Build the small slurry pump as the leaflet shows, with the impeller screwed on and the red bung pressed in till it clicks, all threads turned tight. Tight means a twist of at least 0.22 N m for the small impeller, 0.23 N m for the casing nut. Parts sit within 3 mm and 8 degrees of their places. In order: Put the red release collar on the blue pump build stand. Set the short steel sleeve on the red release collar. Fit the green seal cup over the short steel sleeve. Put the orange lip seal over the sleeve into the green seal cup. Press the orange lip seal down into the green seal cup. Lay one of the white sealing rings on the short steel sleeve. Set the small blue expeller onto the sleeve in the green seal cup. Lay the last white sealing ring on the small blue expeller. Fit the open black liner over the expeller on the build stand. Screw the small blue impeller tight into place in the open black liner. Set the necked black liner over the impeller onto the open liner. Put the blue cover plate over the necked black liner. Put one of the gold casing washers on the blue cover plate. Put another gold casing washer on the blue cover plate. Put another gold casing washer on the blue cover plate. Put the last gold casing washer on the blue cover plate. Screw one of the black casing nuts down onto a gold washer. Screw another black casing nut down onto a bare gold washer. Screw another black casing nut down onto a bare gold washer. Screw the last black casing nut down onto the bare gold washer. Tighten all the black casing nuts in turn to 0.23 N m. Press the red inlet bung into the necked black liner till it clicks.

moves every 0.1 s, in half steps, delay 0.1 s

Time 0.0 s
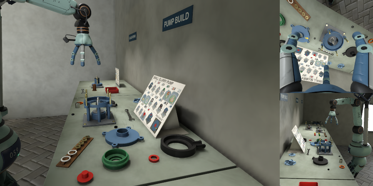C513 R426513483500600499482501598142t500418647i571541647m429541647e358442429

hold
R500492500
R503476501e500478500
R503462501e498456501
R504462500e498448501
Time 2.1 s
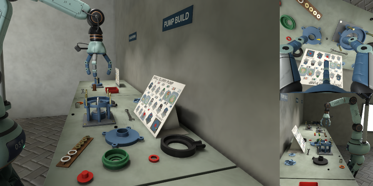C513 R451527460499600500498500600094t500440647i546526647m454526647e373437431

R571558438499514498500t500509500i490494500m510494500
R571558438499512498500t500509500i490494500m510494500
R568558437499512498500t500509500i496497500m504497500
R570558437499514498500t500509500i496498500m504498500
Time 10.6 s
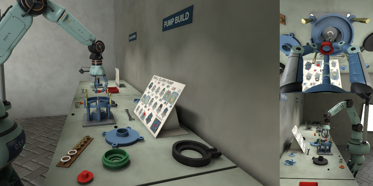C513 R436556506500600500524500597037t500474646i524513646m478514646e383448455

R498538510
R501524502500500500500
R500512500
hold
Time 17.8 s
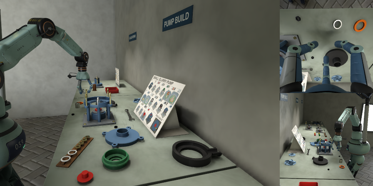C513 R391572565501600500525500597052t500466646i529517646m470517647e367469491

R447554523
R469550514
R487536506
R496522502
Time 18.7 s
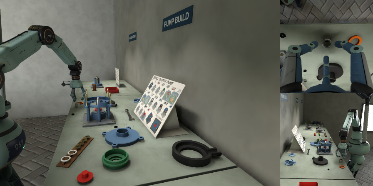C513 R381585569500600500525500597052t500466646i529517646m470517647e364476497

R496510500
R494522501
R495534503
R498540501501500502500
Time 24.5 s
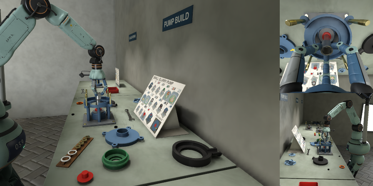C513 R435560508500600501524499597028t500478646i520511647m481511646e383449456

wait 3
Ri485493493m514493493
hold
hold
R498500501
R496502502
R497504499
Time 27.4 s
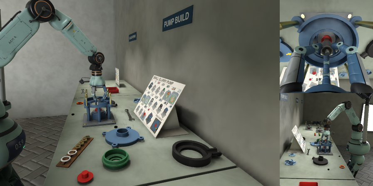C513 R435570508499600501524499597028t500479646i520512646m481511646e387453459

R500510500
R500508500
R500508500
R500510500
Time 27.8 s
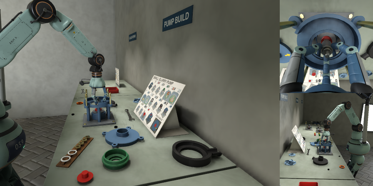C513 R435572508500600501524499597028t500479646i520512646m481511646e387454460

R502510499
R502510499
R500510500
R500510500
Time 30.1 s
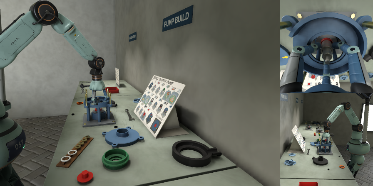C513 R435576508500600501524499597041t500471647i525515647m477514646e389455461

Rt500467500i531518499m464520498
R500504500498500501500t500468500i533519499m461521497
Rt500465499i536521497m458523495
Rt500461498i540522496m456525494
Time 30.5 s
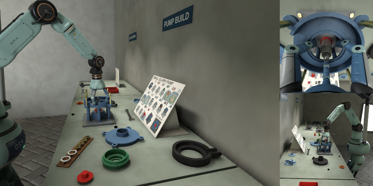C513 R435575509500600501523499597060t500461646i532519646m468518645e388455461

R500516496t500457497i543524494m453527492
Rt500454495i546526492m450529490
Rt500449493i550528489m446531487
Rt500447491i553530487m443533485
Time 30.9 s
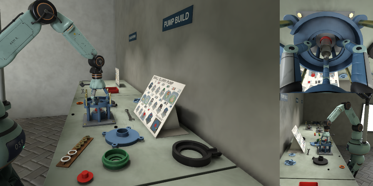C513 R435574509500600502524499597062t500460646i534520646m467518645e388455461

Rt500446491i557532484m443534485
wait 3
Rt500445491m444534485
hold
hold
Rt500444490i557531484
hold
hold
Rt500443490m444535485
hold
hold
Rt500442489
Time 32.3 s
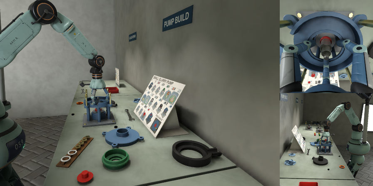C513 R435574509500600502524499597062t500460646i534520646m467518645e388455461

hold
hold
hold
hold
Rm444536485
hold
hold
hold
hold
hold
hold
hold
Rm445537485
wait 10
R497516495m445538485
R497512495
R497504495
R497492495i556532484
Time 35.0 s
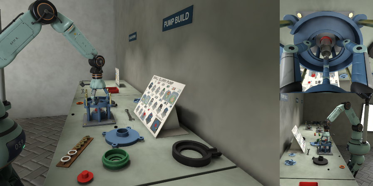C513 R435574509499600502524499597063t500459646i534520646m467518645e388455460

R498476492
R499446489
R500426480i545525487m454532487
R512422474t500513504i509505497m488507495
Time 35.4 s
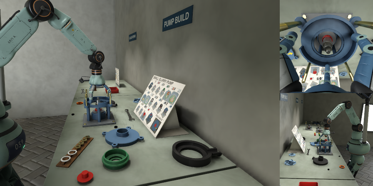C513 R435564506500600501524499597142t500405637i581547637m422551637e385450457

R520422458t500530510i479488509m517486508
R527438430t500530509i474485510m523481510
R531464410i478487507m520484508
R537488403t500507500i487493503m512491503
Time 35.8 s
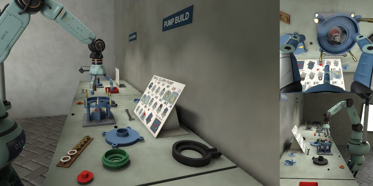C513 R440551495500600501524499597124t500434647i563536645m438537645e381445449

R539508404t500501500m506496501
R539522404499502498500t500502499
R538526405
R539528403t500501500
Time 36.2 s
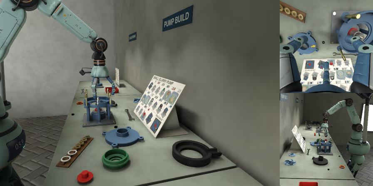C513 R449554471500600501524499597108t500439646i554531647m446532646e383443439

R537528403t500499500
R538528407
R538530405
R538530405
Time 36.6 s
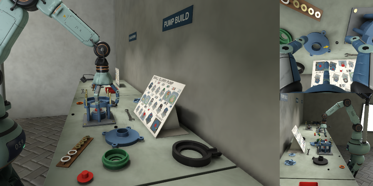C513 R457561450500600501524499597108t500438646i554531647m446532646e389445432

R538528405
R537528403497502499500
R538528405
R538528407
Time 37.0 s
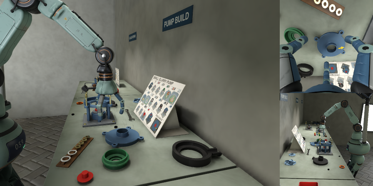C513 R464566431500600501525499597108t500438646i554531647m446532646e395448426

R538530405
R538532405
R537536408
R533540414
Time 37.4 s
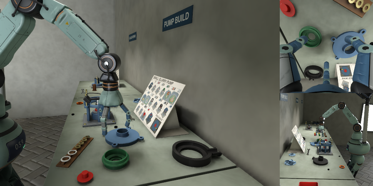C513 R473574408499600501525499597108t500438646i554531647m446532646e405457416

R531544424
R522544448
R512542468
R505530487
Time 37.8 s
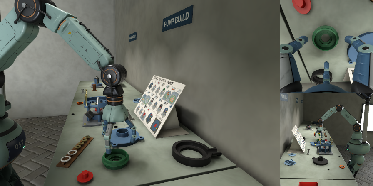C513 R478583396499600501525499597108t500438646i554531647m446532646e412465409

R501520497
R498510501
hold
hold
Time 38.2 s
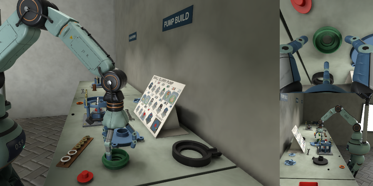C513 R478586395500600500525500597108t500438646i554531647m446532646e413466409

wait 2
R496508502
R493518503
R495528504
R499534503
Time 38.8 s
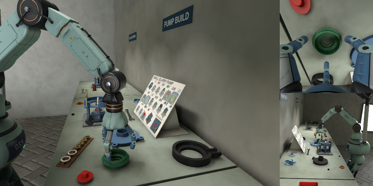C513 R477588396500600500525500597108t500438646i554531647m446532646e414467409

R500530500
R500518500
R500508500499500498500
hold
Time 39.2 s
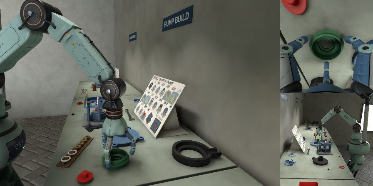C513 R477594396500600500525500597108t500438646i554531647m446532646e415470408

hold
Rt500506500i495497500m505496500
Rt500512500i490494500m511493500
Ri490494500
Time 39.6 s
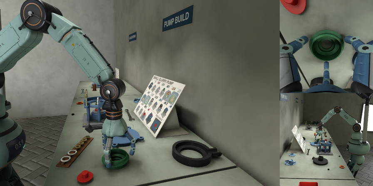C513 R477594396501600500525500597099t500443646i550529647m450529646e415470409

Rt500508500i490494500m510494500
Rt500504500i496498500m501500500
Rt500495500i496498500m504498500
Rt500501500i489494499m511494499
Rt500507500i483490498m518490498
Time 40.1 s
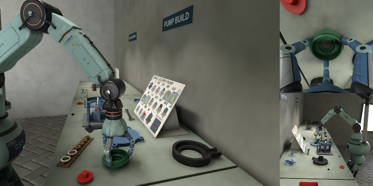C513 R477594396500600500525500597089t500447647i545526647m455526647e415470409

Rt500509500i482489497m519489497
Ri482491497m518491497
hold
Ri481492497
hold
R500498500
R500494500
R500486500
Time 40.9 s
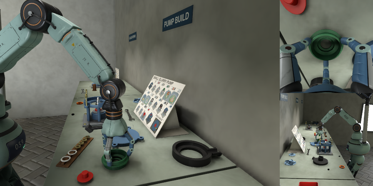C513 R477594396500600500525500597086t500447647i544524647m457523647e415470409

R498472501
R496460506
R491444524
R484434543
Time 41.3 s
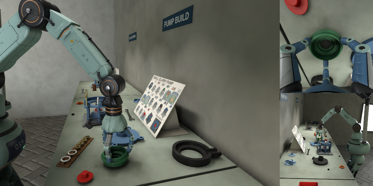C513 R476588397500600500525500597085t500447647i544523647m456523647e412465410

R475432565t500509499i482493497m518493497
R468438579
R465442587
R465446591
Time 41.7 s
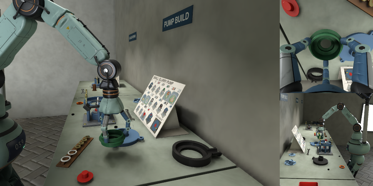C513 R471574412501600500525500597085t500447647i544524647m456523647e402454419

R464450594
R464454594
R464456594501498502500
R464454594
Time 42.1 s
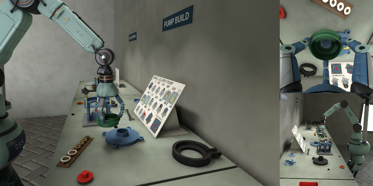C513 R463564432501600499525501597085t500447647i544524647m456523647e393447427

R464454594
R463456592
R463454592
R464454594
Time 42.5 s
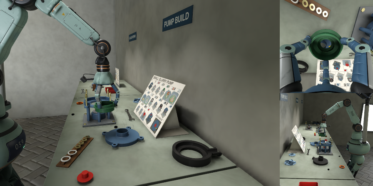C513 R457556450501600499525501597085t500447647i544524647m456523647e387444432

R464454594
R464454594
R466454593503498501500
R464456594
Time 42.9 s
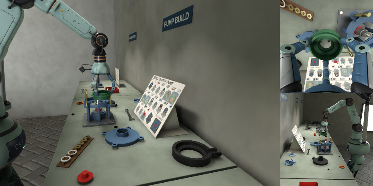C513 R448545474501600499524501597085t500447647i544524647m456523647e379441439

R464462594
R463472597m519494497
R463496597
R467522590
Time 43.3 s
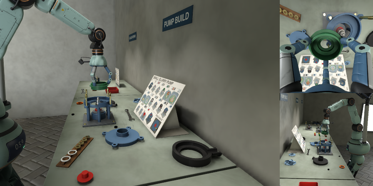C513 R442539492501600500524500597085t500447647i544524647m456523647e377442444

R476554566
R484576543
R493572519
R498554505
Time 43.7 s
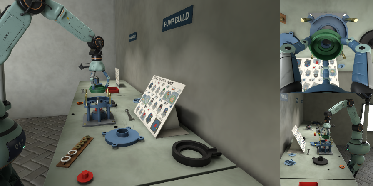C513 R436553508500600499524500597085t500448647i544524647m457524647e382448455

R499536498
R499520498
R499506498
hold
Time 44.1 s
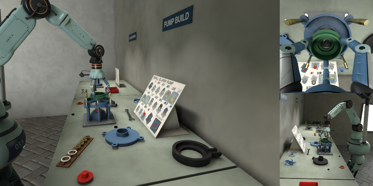C513 R436560509500600500524500597085t500448647i544524647m457524647e383449457

hold
hold
hold
R500496500
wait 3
R499500498
R497504499499498498500
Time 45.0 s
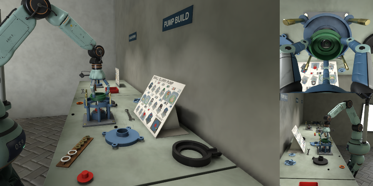C513 R436561508500600500524500597085t500448647i544524647m457524647e384450457

R497506499
R498506501500500500500
R500506500
R500506500
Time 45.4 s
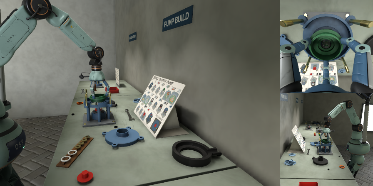C513 R435563508501600500523500597085t500448647i544524647m457524647e384450457

R500506500
R500506500i481494497m518492497
R499506498
R499506498
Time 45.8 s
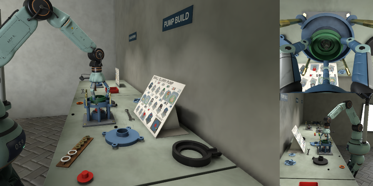C513 R435565509501600500523500597085t500448647i544524647m457524647e385451458

R500504500
R500504500
R500504500
R499504498
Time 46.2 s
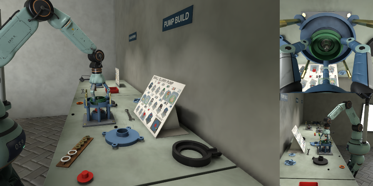C513 R435567509501600500523500597085t500448647i544524647m457524647e385452459

R499504498
R499508498
R500508500
R502508499
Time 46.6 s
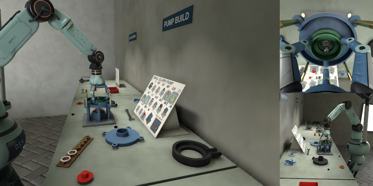C513 R435569509501600500523500597085t500448647i544524647m457524647e386452459

R502508499
R499508498
R499510498
R502510499
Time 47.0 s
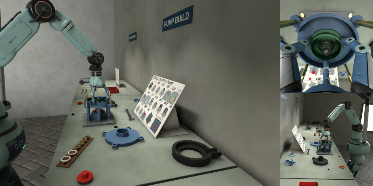C513 R435571508501600500523500597085t500448647i544525647m457524647e386453460

R500496500
R500496500
hold
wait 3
R500500500t500507500i484493498m516494498
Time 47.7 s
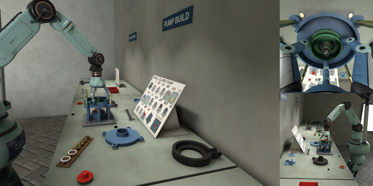C513 R435571509501600500523500597088t500447647i545525647m455524647e387453460

Rt500503500i493497500m507498500
Rt500499500i501500500m499500500
Rt500497500i502502500m498501500
Rt500495500i504503500m496502500
Rt500495500i505504500m494504500
Rt500498500i505504500m495504500
Ri504503500m498503500
Ri501501500m500501500
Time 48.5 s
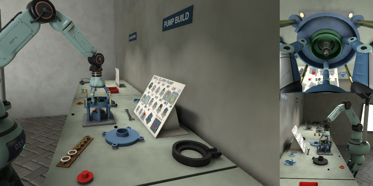C513 R435571509501600500523500597099t500442647i550528647m450528647e387453460

hold
R502498499i499500500
R502494499
R500488500
R500480500
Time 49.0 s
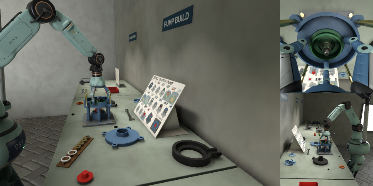C513 R435570508501600500523500597099t500443647i550529647m450529647e386453460

R500472500
R500456500
R497438499
R498426501
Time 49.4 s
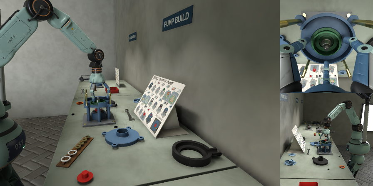C513 R435564508501600500523500597099t500443647i550529647m450529647e384451458

R500428500
R500444500
R500462500
R500482500
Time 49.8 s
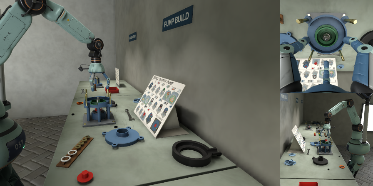C513 R435549508501600500523500597099t500443647i550529647m450529647e379446453

R500494500
hold
R500500500
hold
B500501500
B501504501
